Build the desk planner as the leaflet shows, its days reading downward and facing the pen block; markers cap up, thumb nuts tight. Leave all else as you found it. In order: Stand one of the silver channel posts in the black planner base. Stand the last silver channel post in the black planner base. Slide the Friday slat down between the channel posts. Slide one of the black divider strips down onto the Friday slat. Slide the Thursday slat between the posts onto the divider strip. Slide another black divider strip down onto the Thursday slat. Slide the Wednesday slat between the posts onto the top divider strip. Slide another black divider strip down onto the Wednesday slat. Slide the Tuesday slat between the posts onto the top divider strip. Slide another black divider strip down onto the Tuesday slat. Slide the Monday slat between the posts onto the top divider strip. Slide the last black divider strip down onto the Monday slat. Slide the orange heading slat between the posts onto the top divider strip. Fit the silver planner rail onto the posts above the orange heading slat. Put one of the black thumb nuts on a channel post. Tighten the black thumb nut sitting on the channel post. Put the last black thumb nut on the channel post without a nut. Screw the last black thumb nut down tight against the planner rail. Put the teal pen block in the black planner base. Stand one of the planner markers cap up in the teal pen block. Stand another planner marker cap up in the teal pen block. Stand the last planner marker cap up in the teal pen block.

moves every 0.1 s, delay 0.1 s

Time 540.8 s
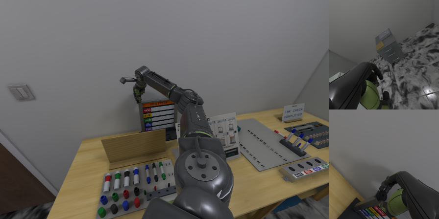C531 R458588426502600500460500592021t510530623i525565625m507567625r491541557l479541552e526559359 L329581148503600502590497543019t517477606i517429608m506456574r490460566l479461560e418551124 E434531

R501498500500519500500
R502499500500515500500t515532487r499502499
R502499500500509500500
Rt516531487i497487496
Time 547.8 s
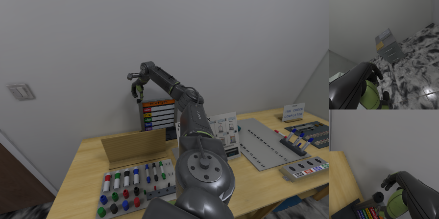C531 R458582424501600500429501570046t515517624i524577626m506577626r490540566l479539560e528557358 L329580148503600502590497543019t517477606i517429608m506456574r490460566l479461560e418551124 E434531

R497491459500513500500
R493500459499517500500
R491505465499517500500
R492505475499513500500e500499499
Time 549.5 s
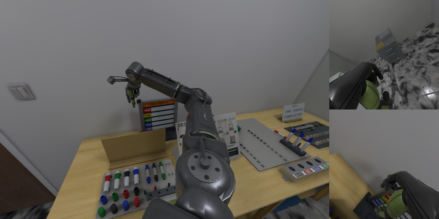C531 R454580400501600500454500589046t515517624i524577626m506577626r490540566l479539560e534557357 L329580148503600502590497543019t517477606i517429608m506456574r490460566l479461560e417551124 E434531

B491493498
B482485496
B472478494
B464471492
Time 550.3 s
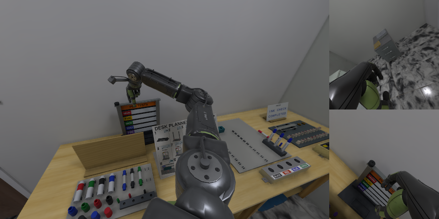C531 R454580400501600500454500589046t515517624i524577626m506577626r490540566l479539560e531557356 L330580148502600502590497543019t517477606i517429608m506456574r490460566l479461560e415551122 E434531

R499499500 B451461489
B455464490
B460468490
B467474492
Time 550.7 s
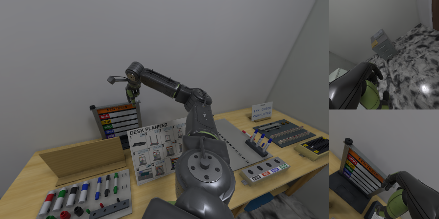C531 R454580400501600500454500589046t515517624i524577626m506577626r490540566l479539560e530557356 L329580148502600502590497543019t517477606i517429608m506456574r490460566l479461560e414551123 E434531

B474480494
B484487496
B493494498
B495496499
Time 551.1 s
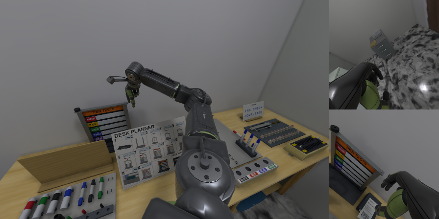C531 R453580400501600500454500589046t515517624i524577626m506577626r490540566l479539560e531557357 L328580147502600502590497543019t517477606i517429608m506456574r490460566l479461560e415551123 E434531

B489490498
B481481495
B472472493
B464466491
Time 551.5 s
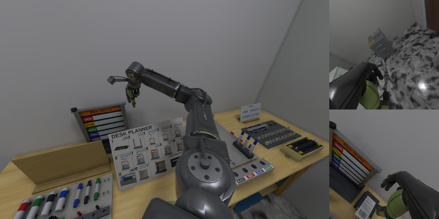C531 R455580400502600500454500589046t515517624i524577626m506577626r490540566l479539560e535557358 L331582148503600502590496543019t517477606i517429608m506456574r490460566l479461560e419551124 E434531

B459460490
B456457489
R496499498500500500500 B454456489
R496500499 B454456489
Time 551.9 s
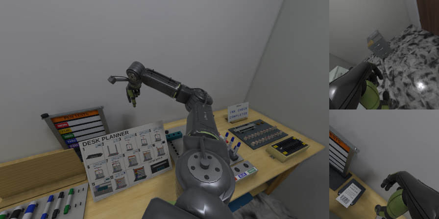C531 R454580400501600500454500589046t515517624i524577626m506577626r490540566l479539560e531557356 L329580148502600502590497543019t517477606i517429608m506456574r490460566l479461560e415551122 E434531

R500499499 B456458490
B459460490
B463465491
B470471492
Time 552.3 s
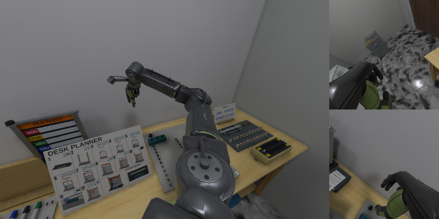C531 R454580400501600500454500589046t515517624i524577626m506577626r490540566l479539560e530557356 L329580148502600502590497543019t517477606i517429608m506456574r490460566l479461560e414551122 E434531

B477478494
B486485496
B494494499
hold
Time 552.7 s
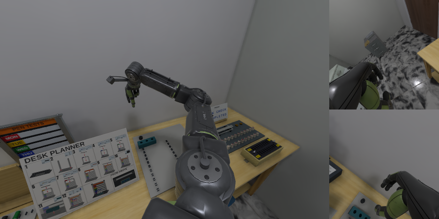C531 R453580400500600500454500589046t515517624i524577626m506577626r490540566l479539560e532557357 L328580147502600502590497543019t517477606i517429608m506456574r490460566l479461560e415551123 E434531

hold
hold
hold
hold
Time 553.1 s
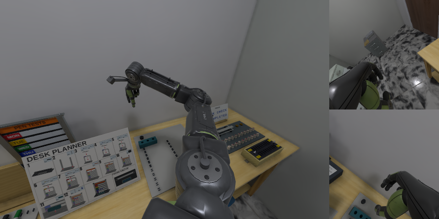C531 R454580400501600500454501589046t515517624i524577626m506577626r490540566l479539560e535557358 L329581148503600502590497543019t517477606i517429608m506456574r490460566l479461560e418551125 E434531

hold
hold
hold
hold
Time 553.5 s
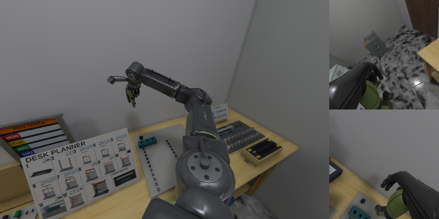C531 R454580400501600500454500589046t515517624i524577626m506577626r490540566l479539560e534557357 L329580148502600502590497543019t517477606i517429608m506456574r490460566l479461560e417551124 E434531

R501507501500501500500t500501500i500499500m500499500
R502517504500503500500t500506499i500497499m500497499l500500499
R503531507500504500500t500501500i500499500m500499500
R502542510500506501500i500499500m500499500
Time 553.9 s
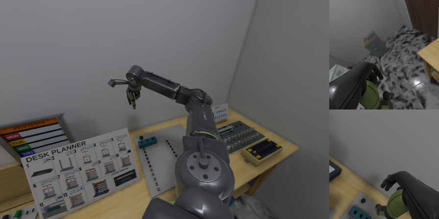C531 R454585402501600500457501590041t515519624i524575625m506575625r490540566l479539560e535557357 L329581148503600502590497543019t517477606i517429608m506456574r490460566l479461560e418551124 E434531

R501551512500508501500
R501556513500508500500
R502560514500508500500
R502560514501508501500
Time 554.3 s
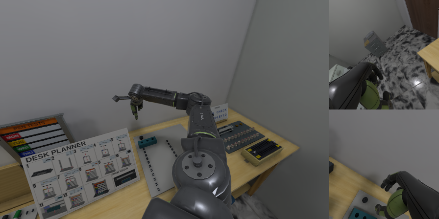C531 R454609407501600500467501594042t515518624i524575625m506575625r490540566l479539559e535560357 L329580148503600502590497543019t517477606i517429608m506456574r490460566l479461560e417551124 E434531

R503560514501509501500
R502558513500509500500
R502553512500508500500e480515501
R502547511501507501500e479514501
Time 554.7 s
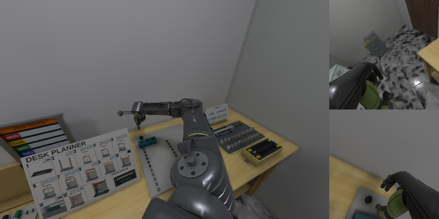C531 R455635413501600499479501598042t515518624i524575625m506575625r490540566l479539559e529567358 L329580148503600502590497543019t517477606i517429608m506456574r490460566l479461560e417551124 E434531

R501533508501505501500
R501522504500503500500
R502510502
hold
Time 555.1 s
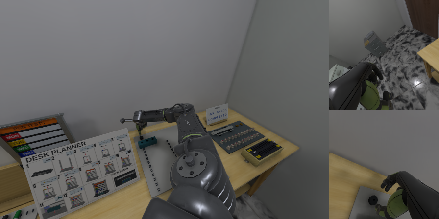C531 R456649416500600499485501599042t515518624i524575625m506575625r490540566l479539559e523572358 L329581148503600502590497543019t517477606i517429608m506456574r490460566l479461560e418551124 E434531

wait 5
R500498499
hold
hold
hold
